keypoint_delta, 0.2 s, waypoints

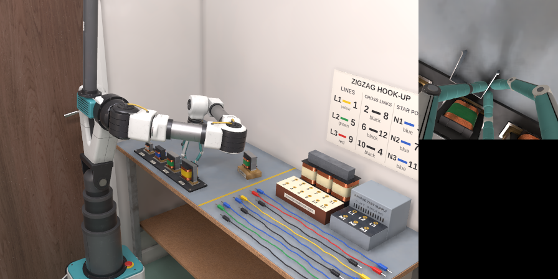R -96 1018 1952, -17 99 4, 52 12 -84, 7, tips 0 -8 198, 9 5 200, -9 5 200. Base. Camera 1837, 0 42 91, 100 0 0

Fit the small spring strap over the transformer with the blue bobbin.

R500500500504501494497499506t500504500i497498500m502498499 B500500500
